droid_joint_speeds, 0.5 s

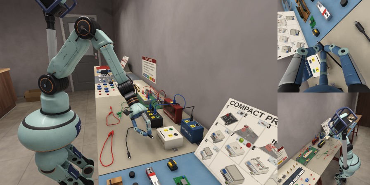R joints 27 29 118 -109 28 -30, 428 -364 96, 25 -67 -70, -19 67 -71, 6, tips 0 -14 147, 9 4 145, -8 4 145. Torso joints 287. Base. Camera 236 -915 499, 25 91 -33, 96 -27 -1

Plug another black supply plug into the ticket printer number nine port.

[-0.11, -0.03, -0.40, 1.19, 0.23, -0.58, 1.00, 0.000, 0.000, 0.000, 0.000, 0.000, 0.000, 0.000, 0.000, 0.000, 0.000, 0.000, 0.000, 0.000]
